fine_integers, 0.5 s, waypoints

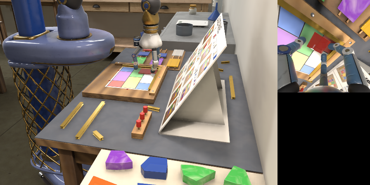R 436 -76 38, -1 0 -100, 100 7 -1, 56, tips 0 -61 147, 19 12 148, -21 12 148. Base. Camera 665 -1079 435, -24 86 -45, 97 26 -2
43631,-7640,3798,-21373,-22935,34,5553,0,-6120,14665,1873,1204,14773,-2053,1210,14772,0,0,0

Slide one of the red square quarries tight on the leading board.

39511,-10178,4317,-13833,-27953,519,5553,0,-6093,14667,1914,1193,14762,-2077,1241,14671,-26,-45,1
